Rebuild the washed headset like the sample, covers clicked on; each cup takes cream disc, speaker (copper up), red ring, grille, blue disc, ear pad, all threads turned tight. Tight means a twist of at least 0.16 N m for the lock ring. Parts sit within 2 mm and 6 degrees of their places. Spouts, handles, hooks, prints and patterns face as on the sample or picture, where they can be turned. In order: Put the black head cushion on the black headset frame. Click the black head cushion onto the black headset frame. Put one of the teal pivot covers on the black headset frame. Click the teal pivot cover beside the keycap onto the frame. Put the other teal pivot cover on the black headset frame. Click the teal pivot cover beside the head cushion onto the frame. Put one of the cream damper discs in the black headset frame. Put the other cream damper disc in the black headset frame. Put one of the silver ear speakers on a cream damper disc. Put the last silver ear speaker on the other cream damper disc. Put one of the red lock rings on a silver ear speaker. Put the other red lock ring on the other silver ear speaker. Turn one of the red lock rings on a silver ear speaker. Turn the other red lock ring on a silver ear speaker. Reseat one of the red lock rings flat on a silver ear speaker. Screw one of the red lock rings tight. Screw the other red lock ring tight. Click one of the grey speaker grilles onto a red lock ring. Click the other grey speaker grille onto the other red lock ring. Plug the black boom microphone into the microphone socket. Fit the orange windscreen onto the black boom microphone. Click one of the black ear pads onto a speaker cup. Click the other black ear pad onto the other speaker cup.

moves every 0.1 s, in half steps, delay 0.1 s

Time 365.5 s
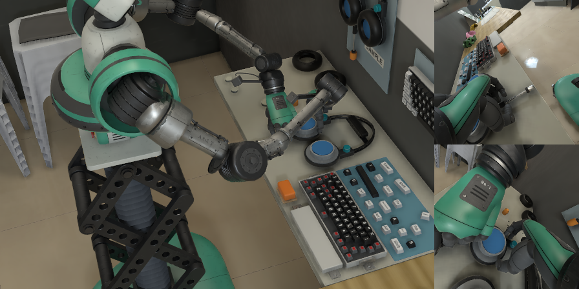C542 R545804609501600500487500599058t515510624i523583625m506583625r490540566l479539560e491761527 L515810600495600498468500595010t518470606i518435608m507456573r490459564l479461558e454743682

Lr500500502l500500501
L500496500
L500480500
L500464500
L500460500
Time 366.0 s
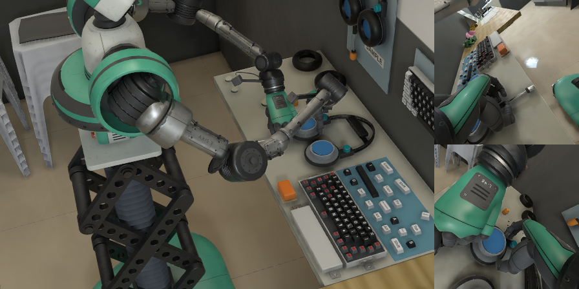C542 R545804609501600500487500599057t515510624i523583625m506583625r490540566l479539560e491761527 L515809600495600498468500595010t518471606i518435608m507457574r490459566l478461559e454742682

L500466500
L498480499
hold
hold
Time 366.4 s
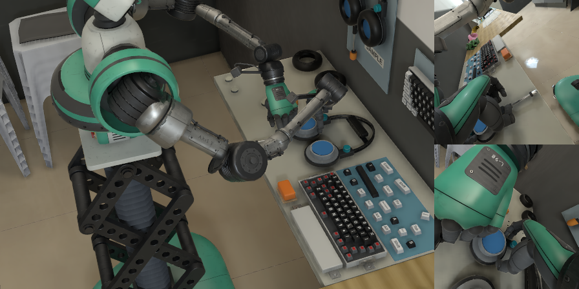C542 R545804609501600500487500599057t515510624i523583625m506583625r490540566l479539560e491761527 L515802600495600498468500595010t518471606i518435608m507457574r490459566l478461559e454740684

hold
Lt500501501i500499502
L500500500t500507509i498491511
Lt501521517i497476517
Lt500533516i498468513
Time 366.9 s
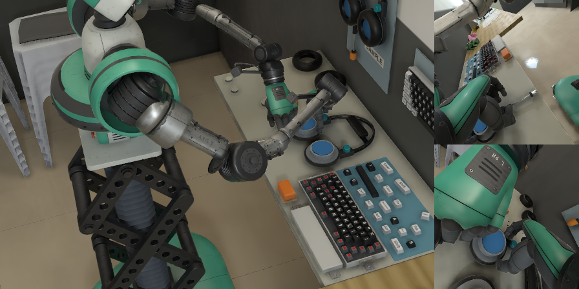C542 R545804609501600500487500599057t515510624i523583625m506583625r490540566l479539560e491761527 L515802600495600498468500595024t518479616i515424620m507457574r490459566l478461559e454740684

Lt498532507i500474504
Lt497520500i501484498
Lt498509498
Lt499504499i500496499
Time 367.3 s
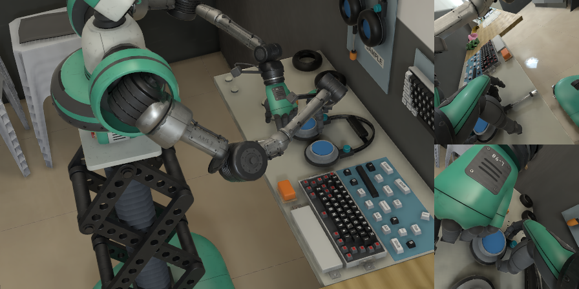C542 R545804609501600500487500599057t515510624i523583625m506583625r490540566l479539560e491761527 L515802600495600498468500595069t516510623i515396624m507457574r490459566l478461559e454740684

hold
L499498502
R500496503500498500500 L491488508498498503500
R502494507497496500500t500503500i500497500m500497500 L483476520497494508500t500492501i500510502
R504494508496494502500t500505500i500495500m500495500 L479470547491486516500t500486502i500515502e469482537
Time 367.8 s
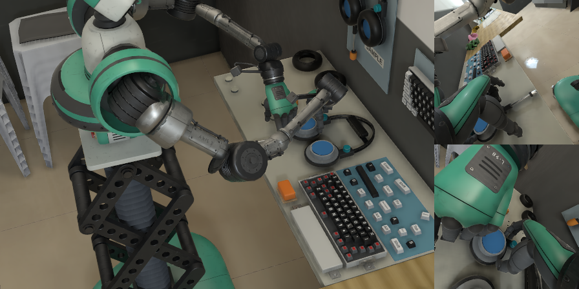C542 R545804609501600500487500599057t515510624i523583625m506583625r490540566l479539560e492761528 L514801600494600497468501595072t515512623i515394623m507457574r490459566l478461559e454740684

R502496507498494503500i500495500 L485472576487480523500t500484501i500517501
R502496504t500505500i500495500m500495500 L502482600484478528500t500487500i500513500
R500498503t500504500i500496500m500496500 L525496609484478528500t500489500i500512500
Rt500502500i500499500m500499500 L550500606484476528500t500488500i500513500
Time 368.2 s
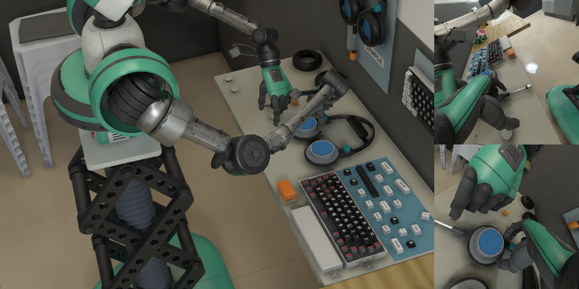C542 R545803610500600499483501599047t515515624i523577625m506578625r490540566l479539560e493759531 L511796614480597488456502590046t516495624i515413625m507457574r490459566l478461559e446737692

Rt501510499i500495499m500495499r500501499l500500498 L567502596484476528500t500487500i500512500
Rt500501500i500499500m500499500r500500501l501500500 L580502580484478528500t500489500i500510500
Rt501510498i500494499m500494499r500500499l500500499 L582504567486480525500t500491500i500504500
Rt500497501i500502501m500502501r500500501l500500501 L563512546490482520500t500501500i500502500
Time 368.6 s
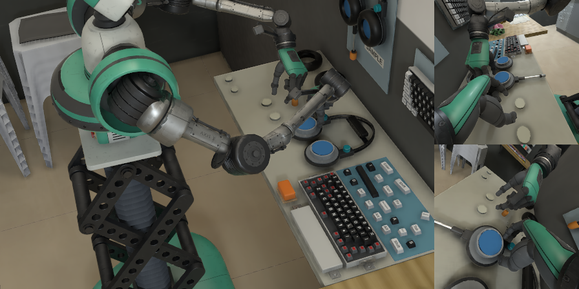C542 R545803610500600499483501599036t515522624i523573625m506573625r490540565l479539559e493759531 L524796634465589472441502581024t515481624i515428625m507457574r490459566l478461559e449739689

L539524527492486514500t500492498i501512498m500500498r500500498l501500499
L517524510496492509500t500498500i500502500m500499500r500501500l501500500
L505516504499496504500t500491498i500507498m500500499r500500499
Lt499501501i499495501m500500501r500500501l500500501
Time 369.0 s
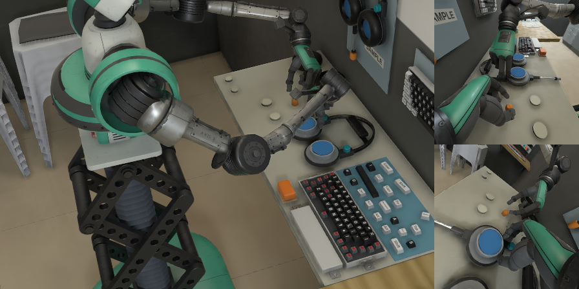C542 R545803610500600499483501599040t515520625i523575626m506575626r490540566l478539560e493759531 L533800640457582461433500574014t515475624i516435625m507457573r490460566l479461559e459741677

hold
Lt500503501
hold
hold
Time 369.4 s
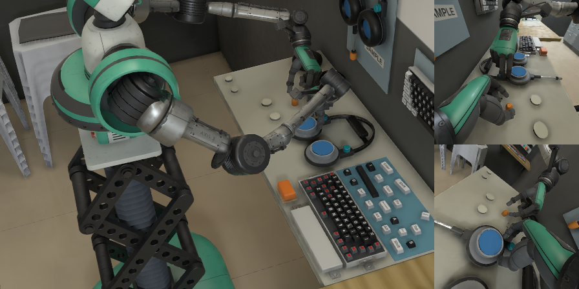C542 R545803610500600499483501599040t515520625i523575626m506575626r490540566l478539560e493759531 L533801641458582462433500574017t515475624i515431625m507457574r490460566l479461560e459741677

L500512500
L500526500499500502500
L498532499
L500526497t500496500i500503500
L498518499t500494500i500505500
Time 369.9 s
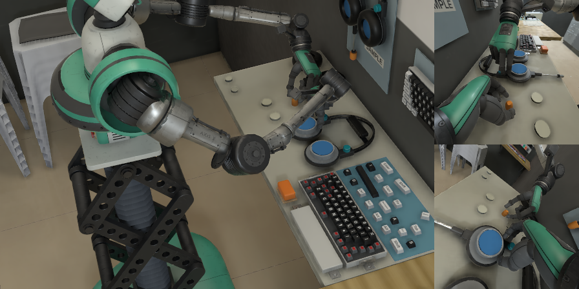C542 R545803610500600499483501599040t515520625i523575626m506575626r490540566l478539560e493759531 L533805641457581461433500574017t515475624i515431625m507457574r490460566l479461560e460742674

L500510500i500505500
Lt500495500i501506500
Lt500496500i501505500
Lt500496500i501506500
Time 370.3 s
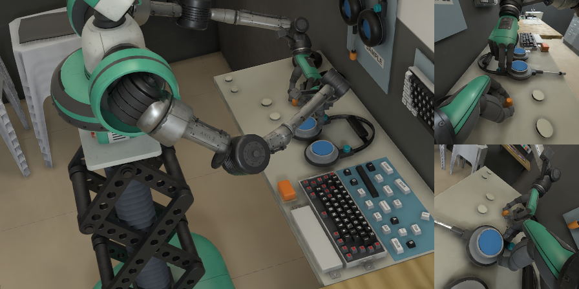C542 R545803610500600499483501599040t515520625i523575626m506575626r490540566l478539560e493759531 L533807640457581461433500574008t515469624i515436626m507457574r490460566l479461560e461743672

Lt500495498i500506498r500500499l500500499
Lt501488496i501512496m500500497r500500497l500500497
Lt502483494i503516494
Li503515494m500500497r500500497l501500497
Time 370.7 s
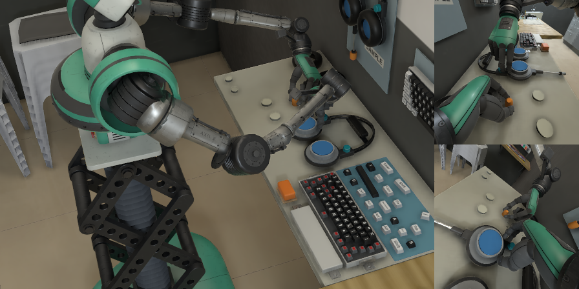C542 R545803610500600499483501599040t515520625i523575626m506575626r490540566l478539560e493759531 L533807640457582461433500574006t515468624i515439625m507457573r490460565l479461558e461743672

Lt502483495i503517494m500500497r500500497l501499498
L500496500m500500497r500500497l501499498
L500480500501502496500i502516494m500500497r500500497l500500498e492488524
L497464498504502491500m500500497r500500497l500500498e481484545
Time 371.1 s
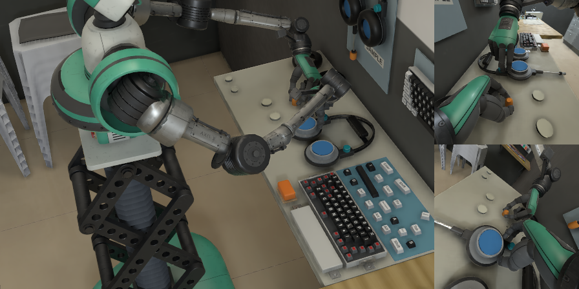C542 R545803610500600499483501599040t515520625i523575626m506575626r490540566l478539560e493759531 L533807640457582461433500574005t515467624i516439625m507456569r490460561l479460555e461743672

L484464485510504483500
L470472470516506472500m500500497r500499497l500499498
L462480461518508466500
R498500499 L456482452521510463500m500500497l500499498
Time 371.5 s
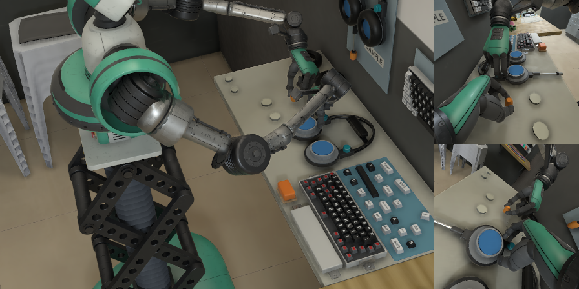C542 R545803610500600499483501599040t515520625i523575626m506575626r490540566l478539560e493759531 L531801638466589469435502576005t515467624i516439625m507456566r490460558l479460553e453740685

R497502498 L444490435524512458500
R495502496 L432496421527514451500m500499498r499499499l500499499e448474546
R494502498 L427498417527514451500e462468537
R494502498 L429496421526514452500
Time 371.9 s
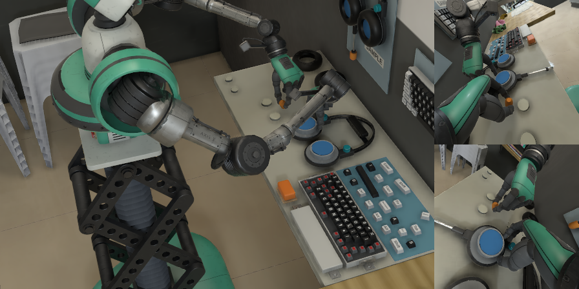C542 R545804610500600499483501599040t515520625i523575626m506575626r490540566l478539560e493759530 L521800627494599487443507582005t515467624i516439625m507456563r490459557l478459551e441736696

R497506498 L431500425524514455500
R498506499 L433500426525514454500
R500506500 L433502426525514454500e469572481
R500506500 L434504425527512451500e458604466
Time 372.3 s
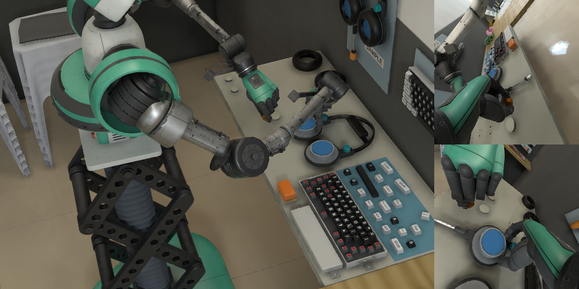C542 R544804610500600499483501599041t515519625i523575626m506575626r490540566l478539560e493760530 L507799611527596504454509588005t516467624i516439625m507455563r490458556l478458551e436736698

Ri501500500 L432510424531512446500e455612451
Rt500500499 L434516425533514440500e459600444
L451530445529512445500e463574452
R498506499t500500499 L472544471524510455500
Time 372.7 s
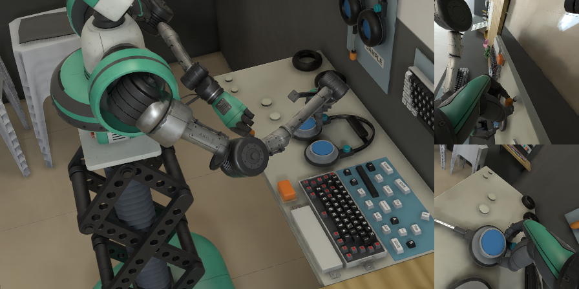C542 R544805610500600499483501599041t515519624i524574626m506575626r490540566l478539560e493760530 L493801595565573519467505594005t516467624i516439625m507455562r490458556l478458551e426761687

L490538490517508470500
L497524498509504484500
Rt500500501i500501500
L500502500501500498500
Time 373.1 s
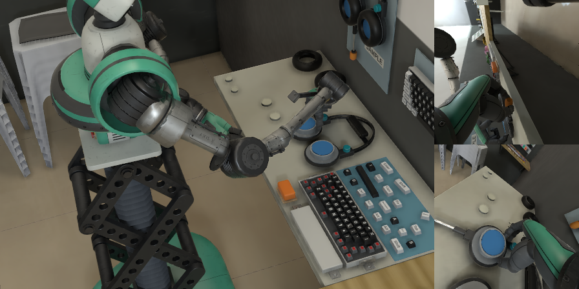C542 R544805610500600499483501599041t515518624i524574625m506575626r490540566l478539560e492760530 L491807593578558523471501596005t516467624i516439625m507455562r490458556l478458551e423765685

hold
hold
hold
L503500502
Ri501501500 L506502505
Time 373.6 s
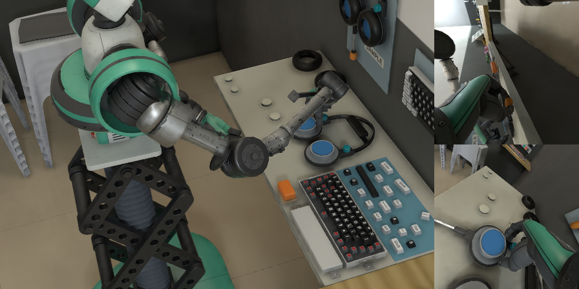C542 R544805610500600499483501599041t515519625i523575625m506575626r490540566l478539560e492760530 L491807592578558524471501596005t516467624i516439625m507455562r490458556l478458551e423765685

L509502504
Rt501500500 L509500504
L510498503
L512500504
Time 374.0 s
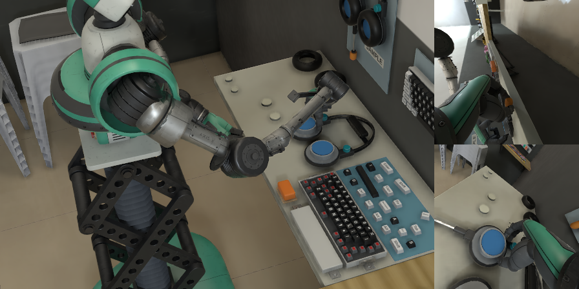C542 R544805610500600499483501599041t515519625i524575625m506575626r490540566l478539560e492760530 L492808593578558524471501596005t516467624i516439625m507455562r490458556l478458551e423764685

L512500504
L509500504
L509498504
L510500503
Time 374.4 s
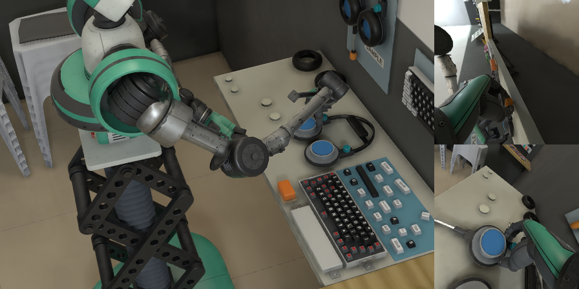C542 R544805610500600499483501599041t515519624i524575625m506575626r490540566l478539560e492760530 L495808594578558524471501596005t516467624i516439625m507455562r490458556l478458551e424764685

L510500503
L510500503
Rt501499500i499500500 L510498503
L512498504
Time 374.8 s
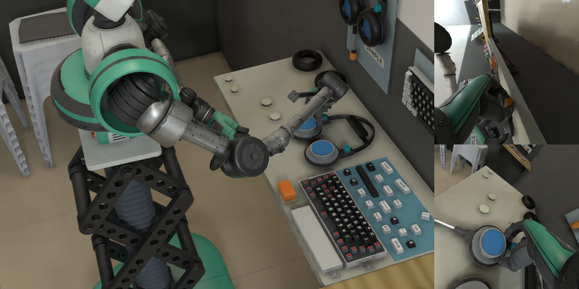C542 R544805610500600499483501599041t515519624i524575625m506575626r490540566l478539560e492760530 L496808595578558524471501596005t516467624i516439625m507455562r490458556l478458551e424764685

L514500505
L515500506
Ri501500500 L514500505
Rt503500500i501499500
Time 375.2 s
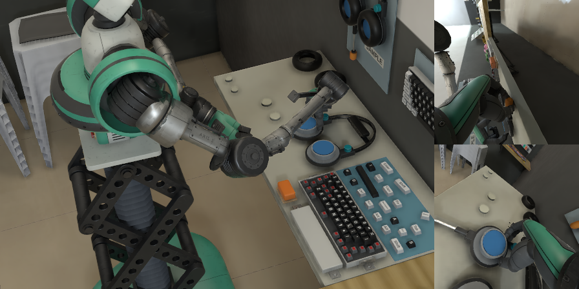C542 R544805610500600499483501599042t513518624i523575625m506575626r490540566l478539560e492760530 L498808595578558523471501596005t517467624i516440625m507455562r490458556l478458551e425763685

Rt504500500
hold
Rt505501500i502499501
R500504500 L506498502
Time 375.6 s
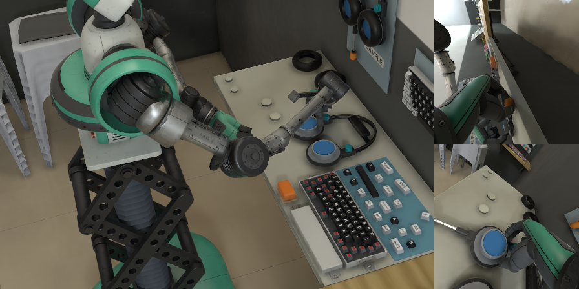C542 R544805610500600499483501599042t513518624i523575625m506575626r490540566l478539560e493760530 L498808595578558523471501596005t517467624i516440625m507455562r490458556l478458551e425763685

R504502501 L502498501500500500500
R506500502498500499500t504502500i501498500 L500498500t500491498i501508498r500499500
Lt500499500i500501500r500500499
L500498500t500501500i500499500r500501500
